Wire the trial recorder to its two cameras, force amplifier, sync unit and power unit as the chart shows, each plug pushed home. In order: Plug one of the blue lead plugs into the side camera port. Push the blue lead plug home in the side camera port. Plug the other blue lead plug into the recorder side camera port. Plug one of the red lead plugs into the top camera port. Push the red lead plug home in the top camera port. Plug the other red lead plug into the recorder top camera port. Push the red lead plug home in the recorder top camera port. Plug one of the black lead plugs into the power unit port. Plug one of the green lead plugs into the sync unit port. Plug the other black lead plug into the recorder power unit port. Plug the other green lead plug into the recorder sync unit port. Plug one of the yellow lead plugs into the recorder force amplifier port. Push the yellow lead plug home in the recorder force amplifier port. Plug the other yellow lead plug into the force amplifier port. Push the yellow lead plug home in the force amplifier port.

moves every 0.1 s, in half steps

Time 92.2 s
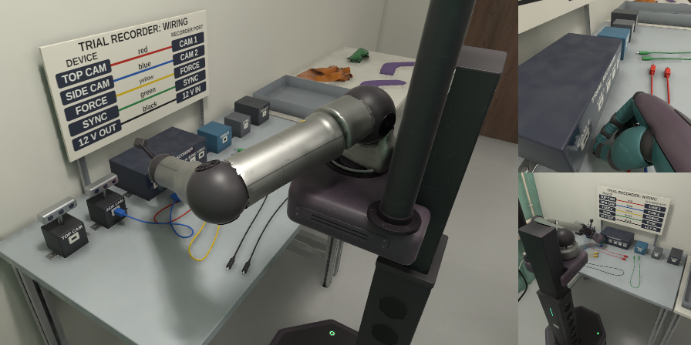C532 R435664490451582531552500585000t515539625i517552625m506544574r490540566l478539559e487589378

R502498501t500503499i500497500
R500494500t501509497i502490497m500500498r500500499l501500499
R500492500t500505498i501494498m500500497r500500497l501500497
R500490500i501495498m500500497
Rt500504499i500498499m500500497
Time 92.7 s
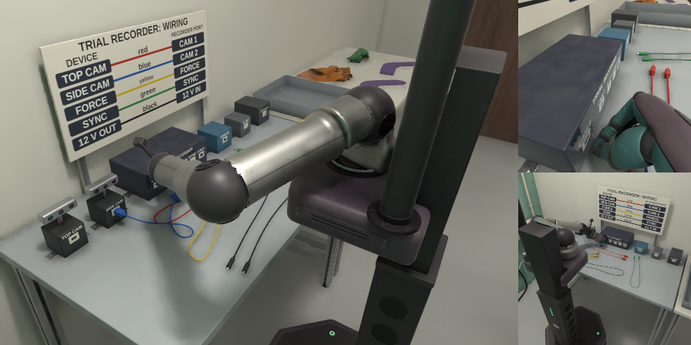C532 R435663490451582531552500585000t515538625i517549625m506544571r491540563l479539557e487589378

Rt501504499i500501500m500500499r499501500l500500501
R503498500m500500501r499500501
Rt500504499i500502501m500500503r500500502l500500502
Rr500500502
Rt500504499m500500502l500500501
Rt501507498i501496499m500500499r500501500
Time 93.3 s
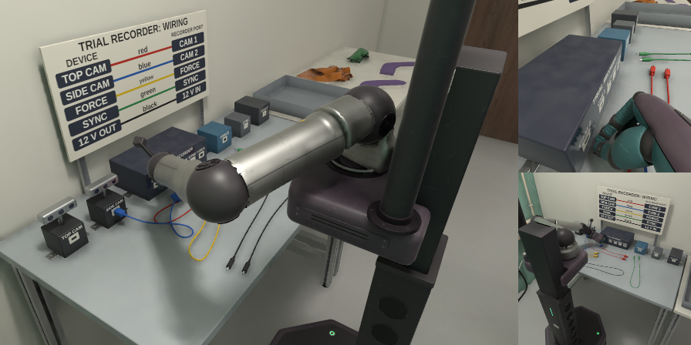C532 R435663489451582531552500585000t515539625i517552626m506544573r490540565l479539559e487588377

R506498499m500500498r500500498l500500499
R522492492t501502499i500500499m500500499r500500499
R542488485t500493500i498509501m500500501r500500501l501500500
R563486478t500487500i498516501m500500503r500500502l500500502
R574488474i498515500
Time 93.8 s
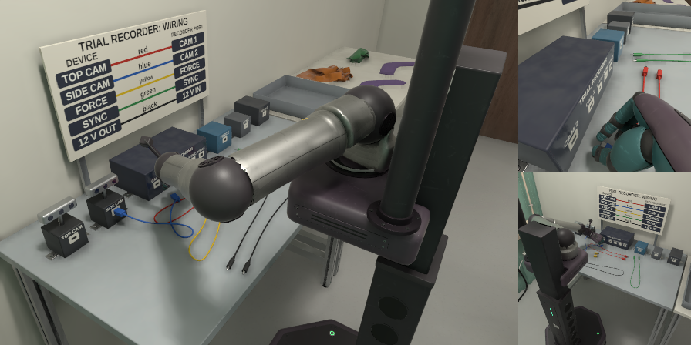C532 R441661487451582531552500585004t515532625i516560627m506544574r490540565l479539559e488586375

R573494475i499510499
R560498478
R541500486
hold
hold
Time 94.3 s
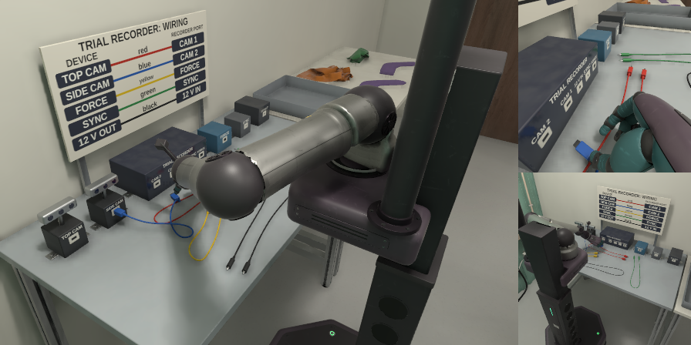C532 R450661484451582531552500585012t515527625i515566626m506544575r490540566l478539560e492581370

hold
hold
R492506504499512502500t500499500i499501500
R481514508499526502500
R474522510500536503500
R474526510502542501500
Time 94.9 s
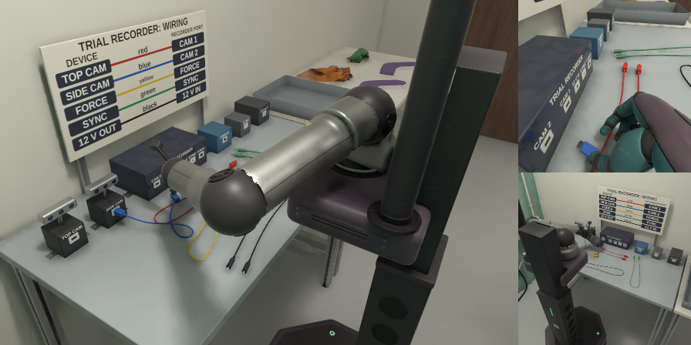C532 R447663485455581536563500578013t515527625i515567626m507544575r490540566l478539560e493588370

R480528510502540501500
R484530508502538501500
R491532505502526501500e487536526
R495530503e488522521
R499522502500506500500e491504511
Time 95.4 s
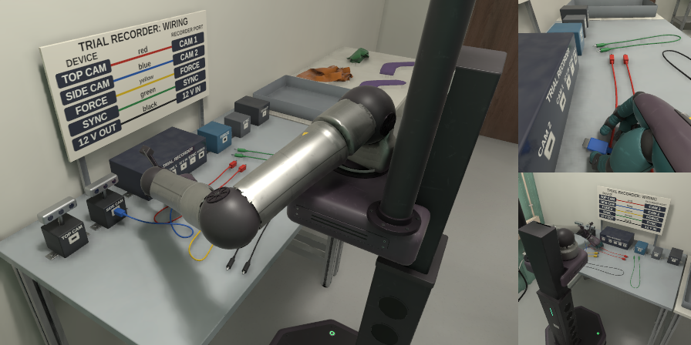C532 R444670486462581545577500564013t515527625i515567626m507544575r490540566l478539560e492600375

Re495502506
R502504501
Rt500506500i501493500
hold
Rt500506500i501493500
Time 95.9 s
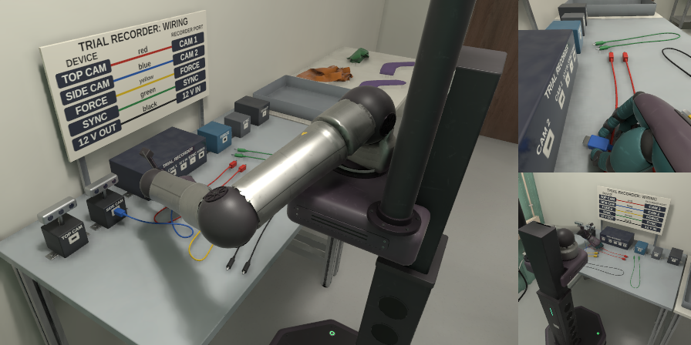C532 R444671487463581545577500563006t515531625i515561626m507544575r490540566l478539560e491600376

Rt500505500i501493500
Rt501504499i501493498m500500499
Rt501512496i502486495m500500497r500500498l501500498
Rt502519493i503481492r500500497
Rt502522492i503481492m500500497l501500497
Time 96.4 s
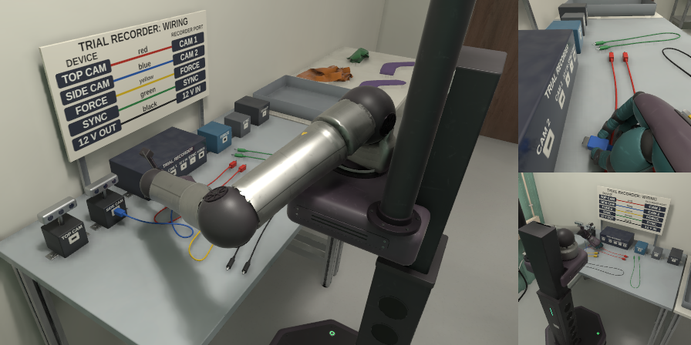C532 R444671487463581545577500563004t515532624i516558626m507544572r490540564l479539558e491600376

Rt502522492i503480492m500500497r500500497
Ri504480492m500500497r500500497l501500498
Rm500500497l501500498
Rm500500497r500500497l500500498
hold
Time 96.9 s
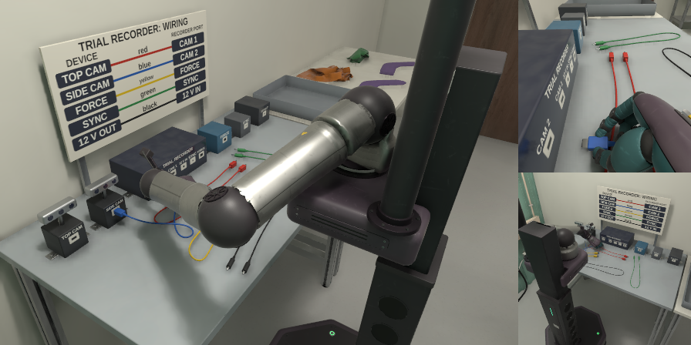C532 R444671487463581545577500563003t513534624i520559626m507544568r490540560l479540555e491600376

Rt505520493i500479491m500500497r500501497l500500498
hold
Rt507519493m500500497r500501498l500501498
Rt508519493i495479490m500500497
Rt505519494i493481492m500501498r499501499
